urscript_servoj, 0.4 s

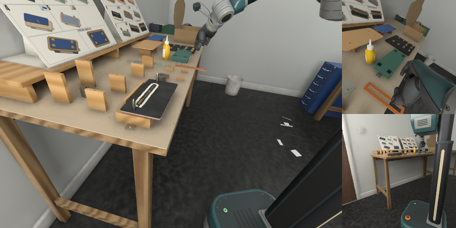R joints 60 124 -89 119 45 -60 126, 231 -630 887, 26 -9 -96, -21 -98 3, 22, tips 16 21 106, 17 72 107, 6 44 74, -10 40 66, -21 39 60. Torso joints 630. Base. Camera 533 197 1075, -20 -80 -57, -98 19 8
servoj([1.0445, 2.1668, -1.5457, 2.0782, 0.7939, -1.0550, 2.1970])
rq_move(197)
set_thumb([0.016, 0.021, 0.106])
set_index([0.017, 0.072, 0.107])
set_middle([0.006, 0.044, 0.074])
set_ring([-0.010, 0.040, 0.066])
set_little([-0.021, 0.039, 0.060])
set_torso([0.630])
set_base([0.000, 0.000, 0.0000])

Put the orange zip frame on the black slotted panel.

servoj([0.9591, 2.0385, -1.4708, 2.1295, 0.9457, -1.4135, 2.2607])
set_index([0.017, 0.073, 0.107])
set_middle([0.006, 0.044, 0.075])
set_ring([-0.010, 0.040, 0.067])
set_base([0.000, 0.000, -0.0001])
